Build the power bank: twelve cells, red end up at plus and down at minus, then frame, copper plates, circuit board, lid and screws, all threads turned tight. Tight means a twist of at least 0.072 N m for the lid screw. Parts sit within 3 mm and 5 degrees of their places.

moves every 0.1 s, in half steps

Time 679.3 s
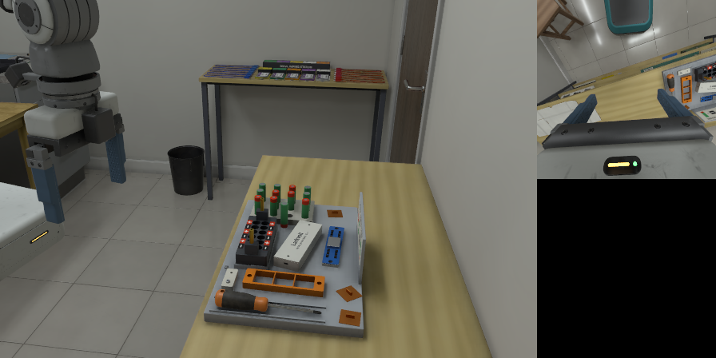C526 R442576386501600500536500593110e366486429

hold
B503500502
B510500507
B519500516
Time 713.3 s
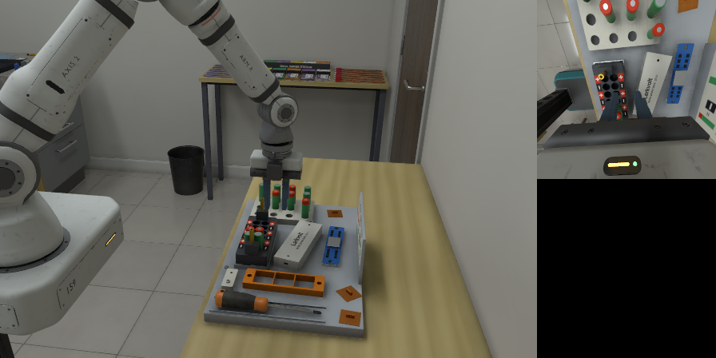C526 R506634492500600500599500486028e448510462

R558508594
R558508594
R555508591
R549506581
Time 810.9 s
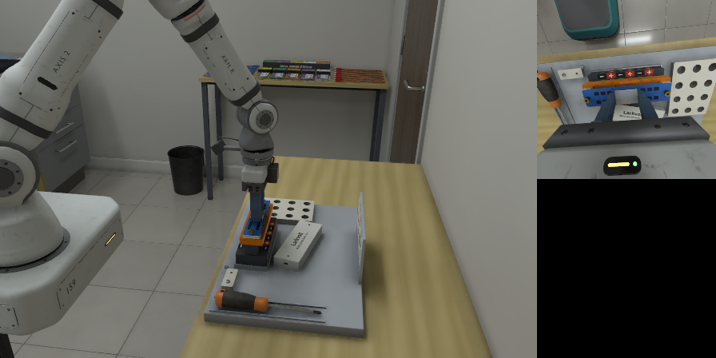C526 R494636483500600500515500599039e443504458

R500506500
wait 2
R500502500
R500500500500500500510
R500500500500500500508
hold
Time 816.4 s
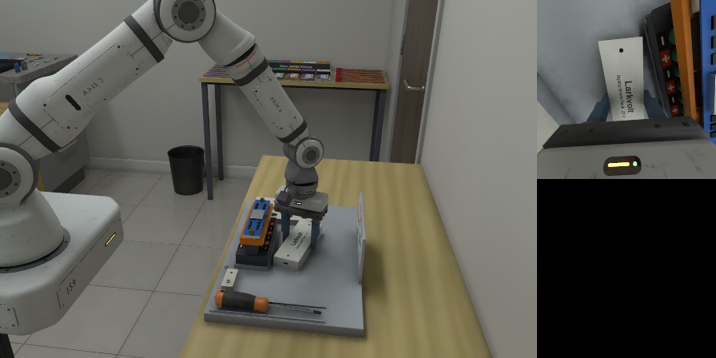C526 R519654483500600500408500539057e463525461

R500462500
R498430499500506500500
R496408501500512500500
R494406500500522500500
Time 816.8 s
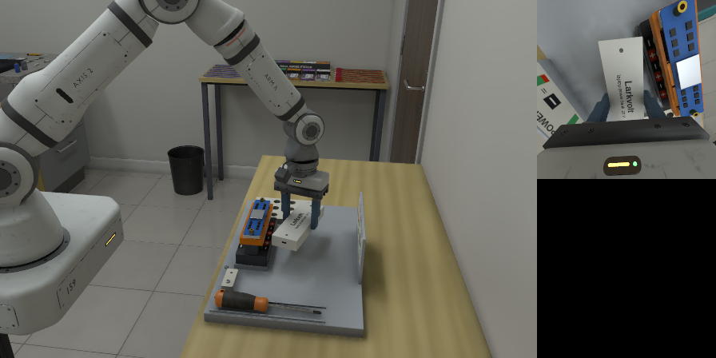C526 R518639483501600500410501545057e458517459

R490424499500532500500
R489452501500538500500
R487476500499540502500
R487492500499540502500
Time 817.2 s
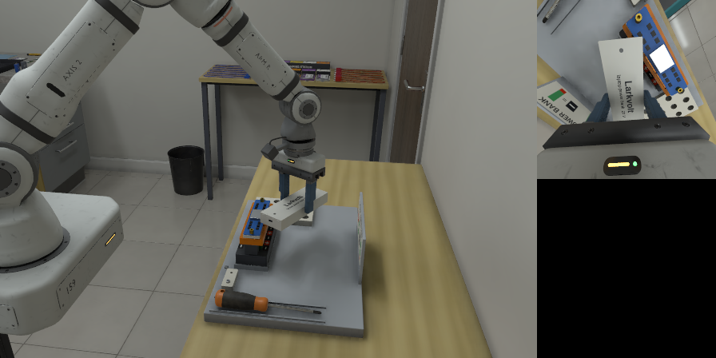C526 R516630483500600500426500567057e452511457

R490494499500540500500
R490494499500538500500
R488496498500538500500
R487498500500538500500
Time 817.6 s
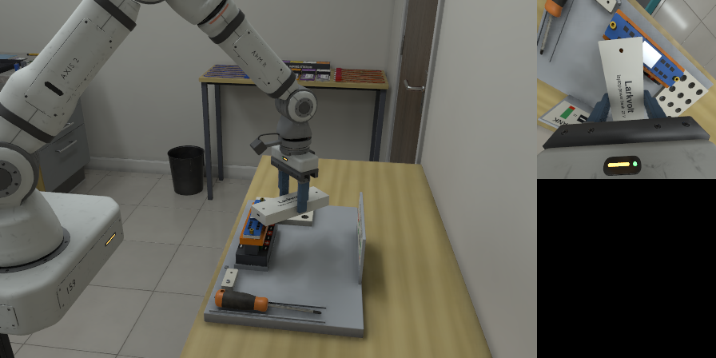C526 R513629483500600500448500586057e450509457

R487496500500540500500
R487494500500540500500
R488494498500538500500
R488496498500538500500
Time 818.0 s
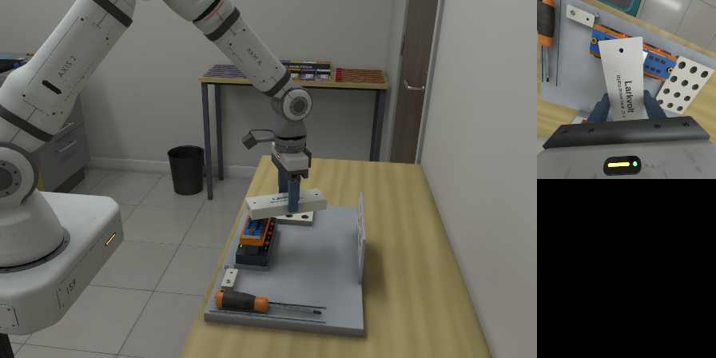C526 R511628483500600500474500597057e448508456

R488496498500540500500
R488496498500540500500
R487494500500538500500
R487494500500538500500
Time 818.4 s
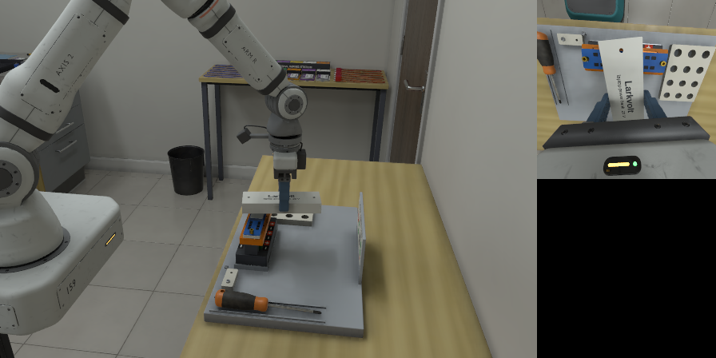C526 R508628483500600500503500600057e446506456

R490494499500540500500
R490496499500540500500
R488496498500538500500
R485496500498538499500
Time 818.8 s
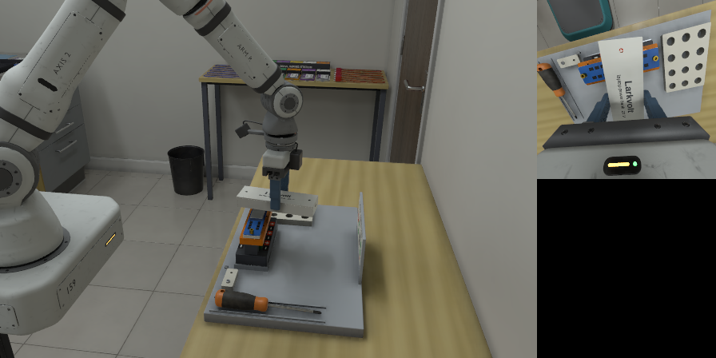C526 R506627482500600500532500595057e445505456

R487494500498538499500
R489494501500540500500
R488496498500540500500
R488496498500538500500
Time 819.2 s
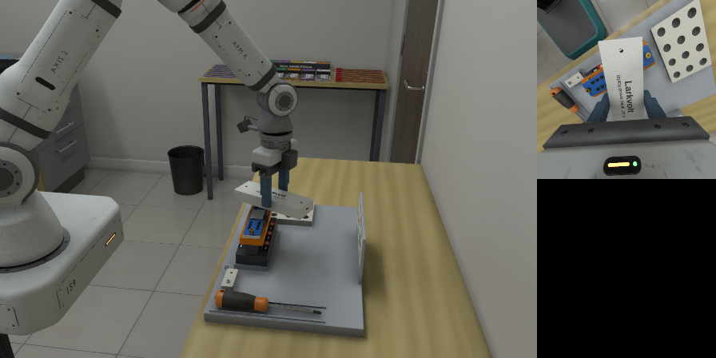C526 R503626482500600500558501582057e443503455

R487496500501538498500
R487494500501540498500
R488494498500540500500
R488496498500538500500
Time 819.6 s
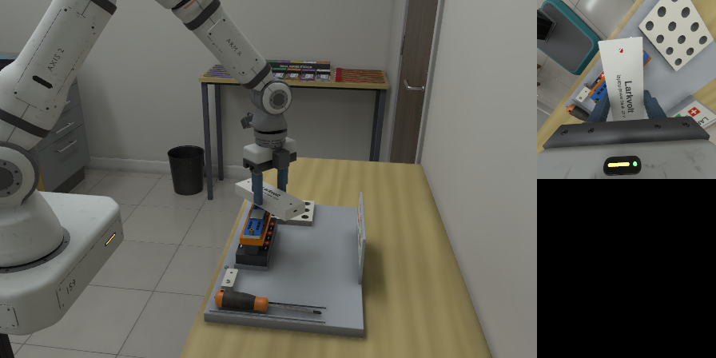C526 R501625482500600500579500562057e441502455

R488496498500538500500
R487494500500538500500
R487494500500540500500
R488496498500540500500
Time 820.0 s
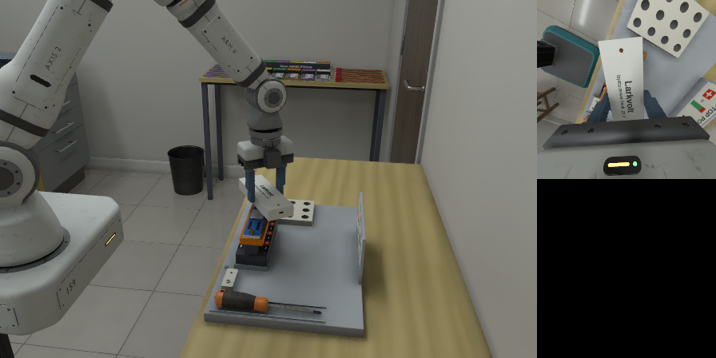C526 R498624482500600500593500537057e439501455

R488496498500538500500
R490496499500538500500
R489496501500540500500
R487496500500540500500
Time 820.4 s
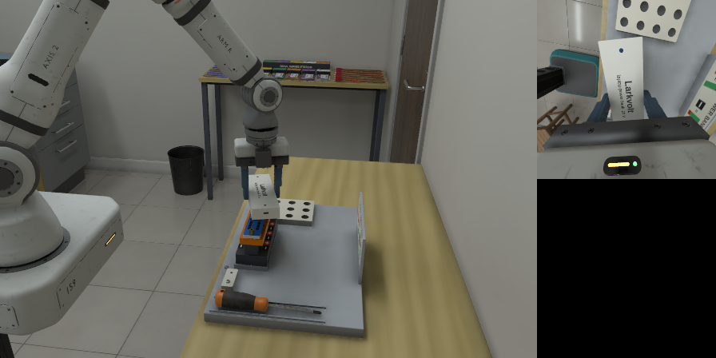C526 R496624482500600500600500509057e437500454

R488498498500538500500
R490512499500532500500
R492528499500526500500
R496534501500514500500
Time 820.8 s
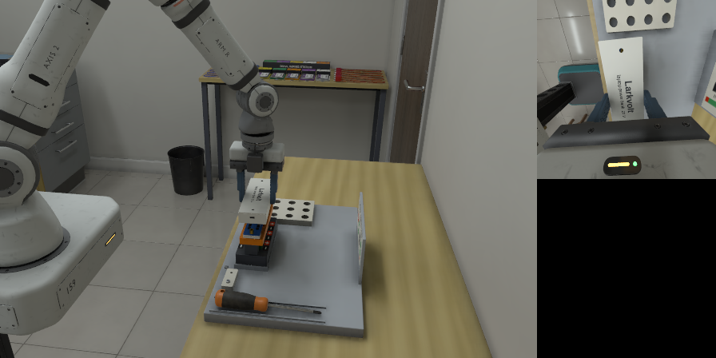C526 R494627482500600500599500487057e438500455

R498528499500506500500
R498516499
hold
hold
hold
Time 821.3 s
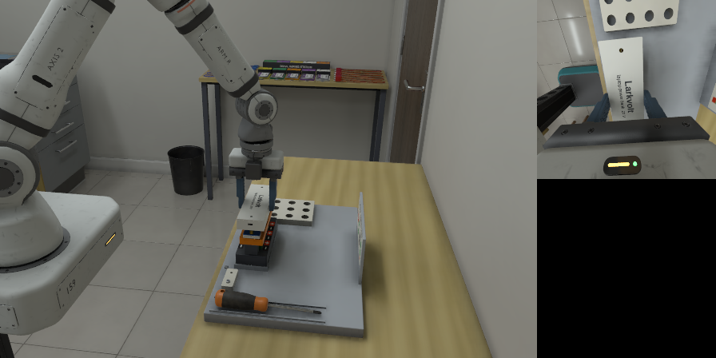C526 R494630482500600500599500486057e440501456

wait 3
R500502500
R500506500
R501508498
R499508497
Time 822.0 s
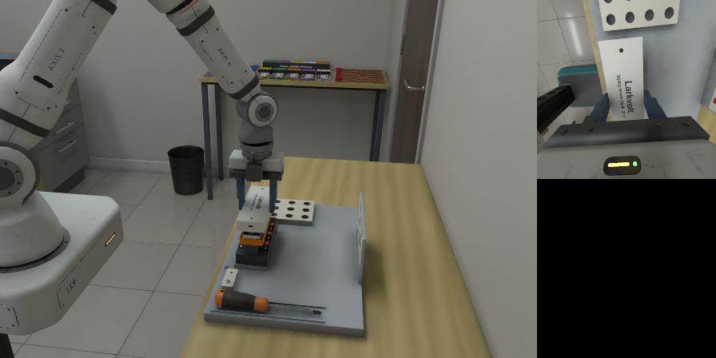C526 R494632482500600500599500486057e440502456

R498510499
R500510500
R500510500
R500510500
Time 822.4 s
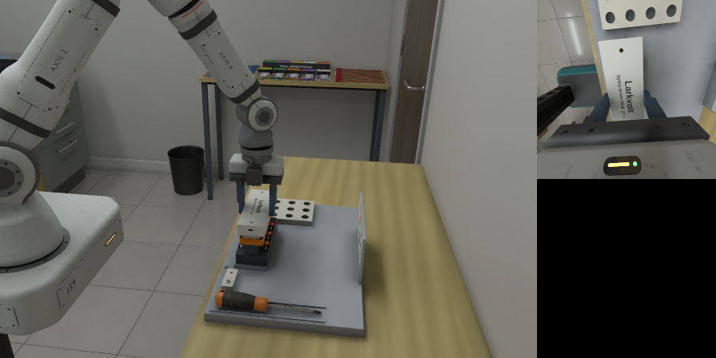C526 R494634482500600500599500486057e442503457

R500510500
R500510500
R500510500
R498510499
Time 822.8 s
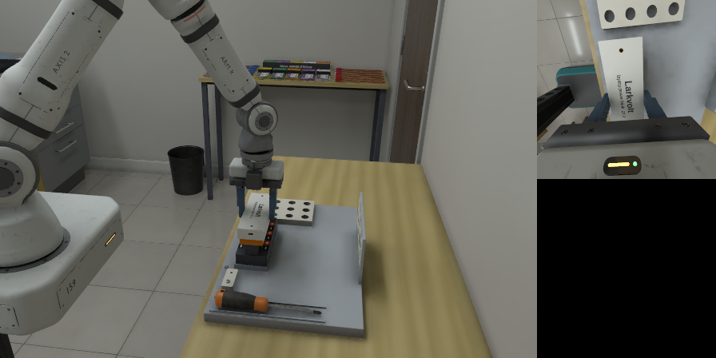C526 R494636482500600500599500486057e443504457

R500508500
R500508500
R500506500
R500506500
hold
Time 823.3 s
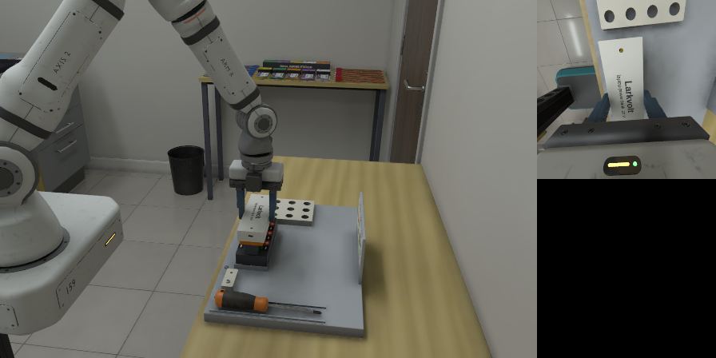C526 R494637482500600501599500486057e444505457

hold
R500502500
R500500500498500499512
hold
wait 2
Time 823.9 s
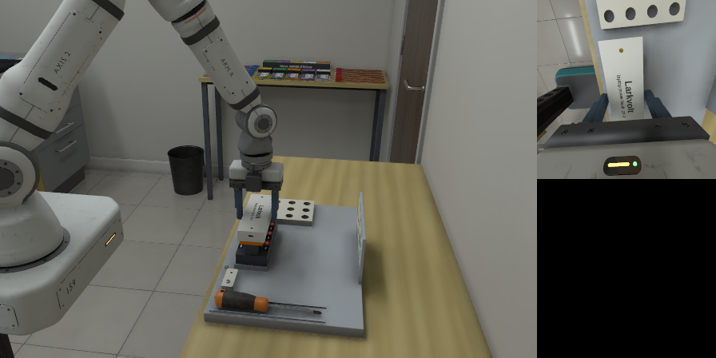C526 R494637482500600500599500486069e444505457

hold
hold
R500498500
R500484500
R499468497
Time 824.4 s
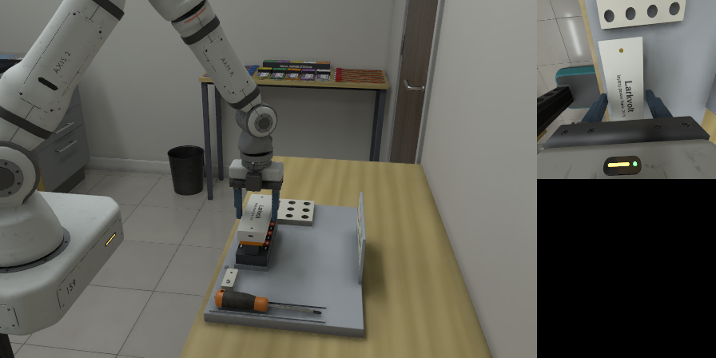C526 R494636482500600500599500486069e443504457

R494448492500492500500
R488442484499484502460
R481456475500474500460
R475480467500468500460
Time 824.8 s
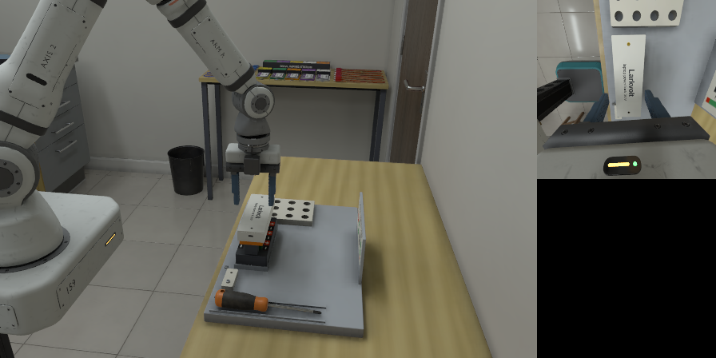C526 R492626479500600500600500496060e436498453

R474492464500464500460
R474494464499462502464
R472494464499462502500
R472494464500464500500
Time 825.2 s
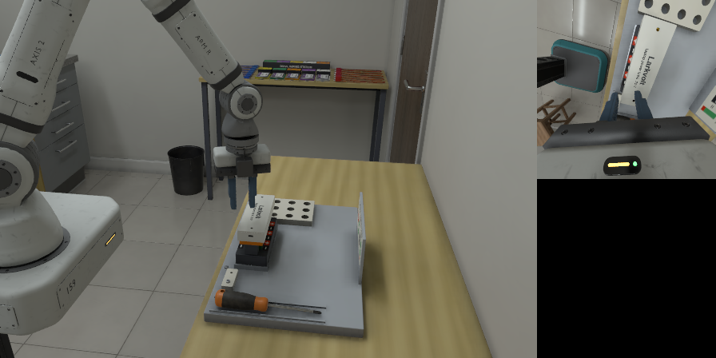C526 R486624471500600500597500523024e431495448

R474496464500464500500
R474500464500462500500
R474522464500462500500
R475546467500466500500
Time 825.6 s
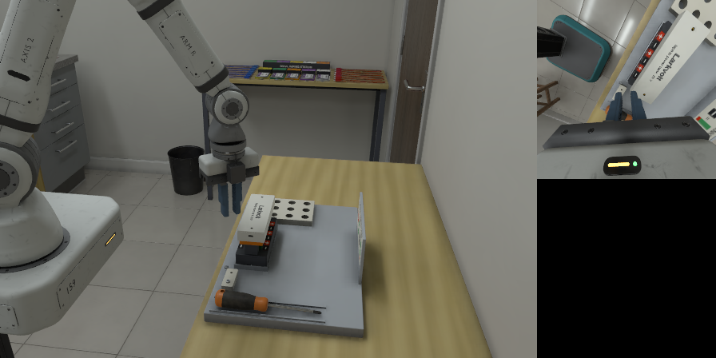C526 R480626464500600501587499549015e428493445

R481576475497476501500
R488592486498484499500
R494592494500492500500
R499576497
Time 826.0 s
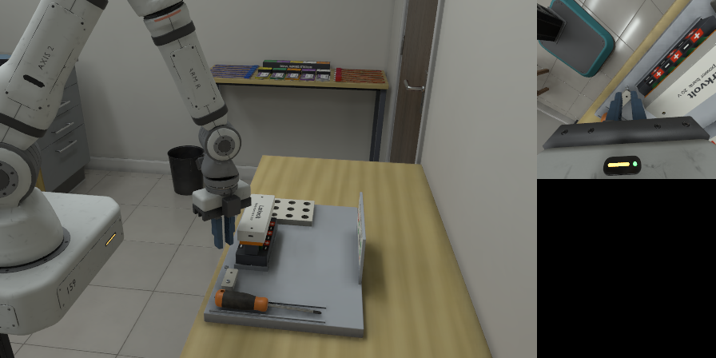C526 R477643460500600500580500560015e441500448

R500552500
R499532502
R498514499
hold
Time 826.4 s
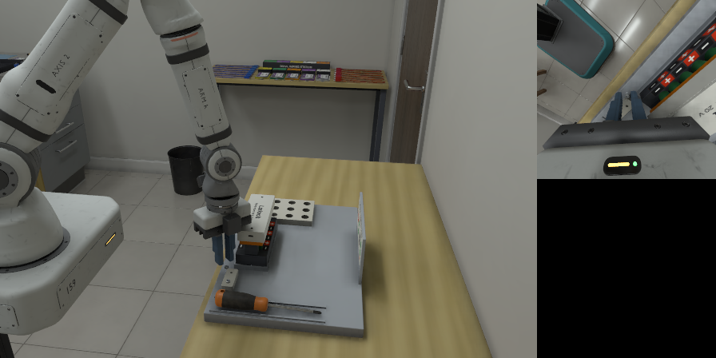C526 R477651460500600500580500560015e448505450

R500500500
hold
hold
hold
hold
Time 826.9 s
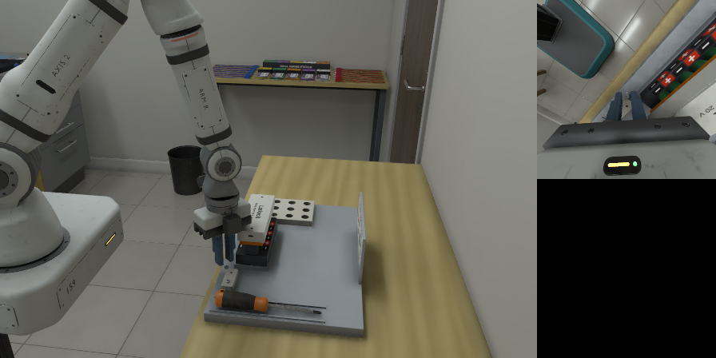C526 R477651460500600500580500560015e448505450

R502506501
R504512501
R504514501
R502512501
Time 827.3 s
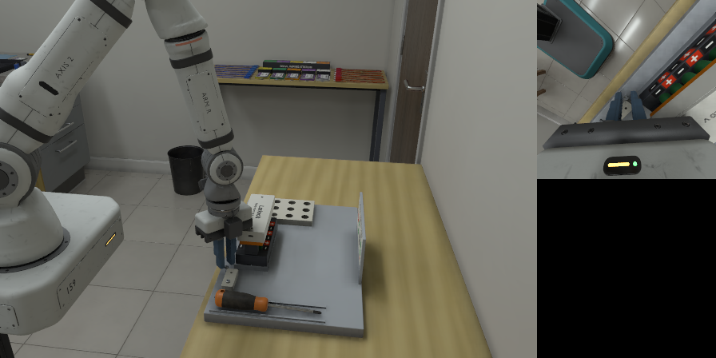C526 R478654460500600500580500560015e449507451

R500508500
hold
hold
R500498500500500500485
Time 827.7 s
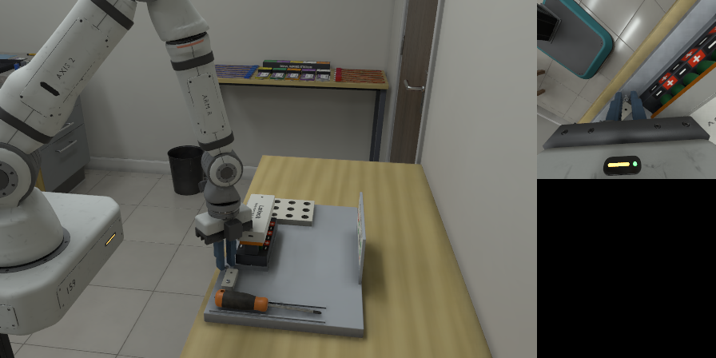C526 R478654460500600500580500560015e450508451

hold
hold
hold
R500498500
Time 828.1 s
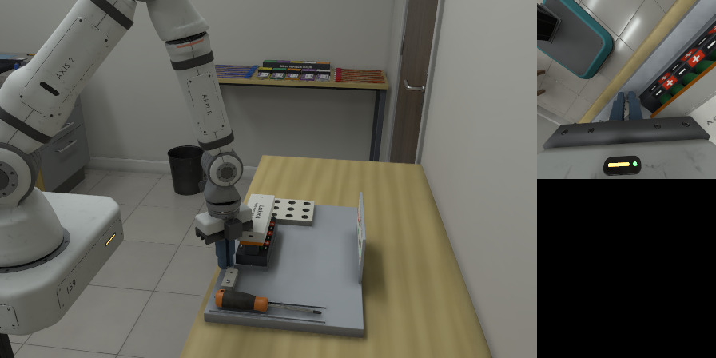C526 R478654460500600500580500560007e450508451

R500484500
R500466500
R502436501500496500500
R506412502500490500500
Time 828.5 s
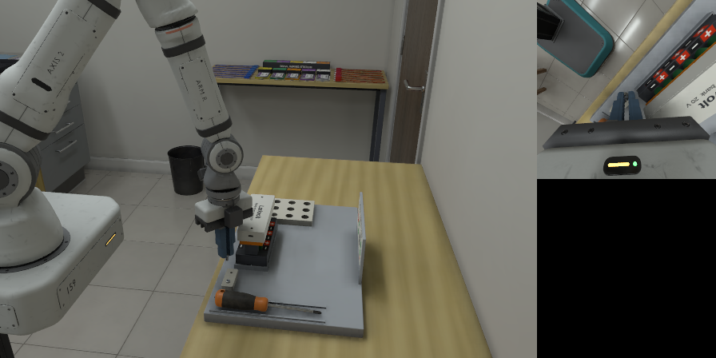C526 R478645460500600500579500561007e444503449

R513406504500480500500
R518418508500470500500
R524444510499464502500
R524466510499462502500
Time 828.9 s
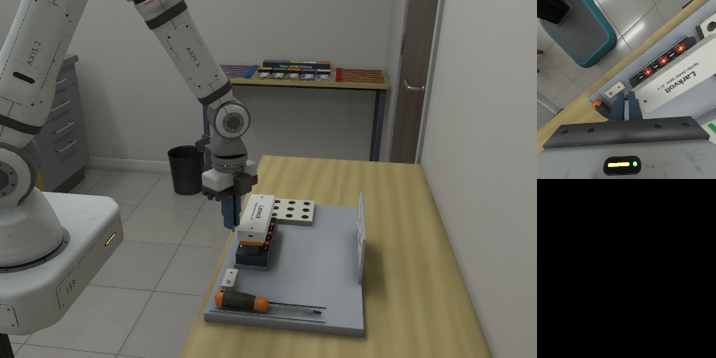C526 R482629462500600500563500577007e432495445

R524482510500462500500
R526488511500462500500
R524492510500462500500
R524492510500464500500
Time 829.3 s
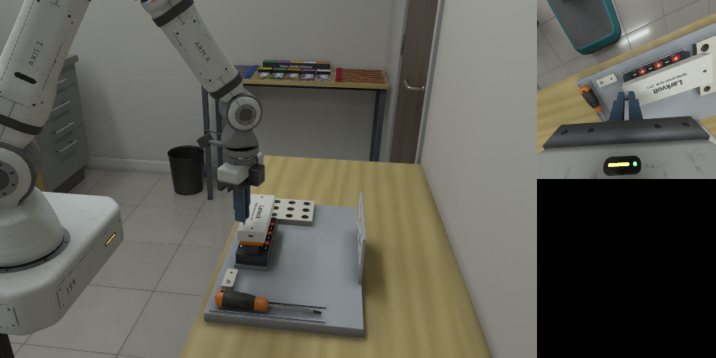C526 R487627464500600500540500592007e433495446

R520494509500468500500
R517496506500472500500
R511508504500482500500
R506516502500492500500
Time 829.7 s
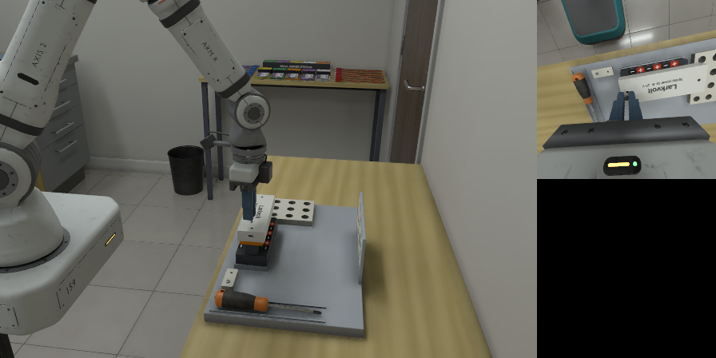C526 R491627465500600500523500597007e435497447

R502514501
hold
hold
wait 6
R500502500
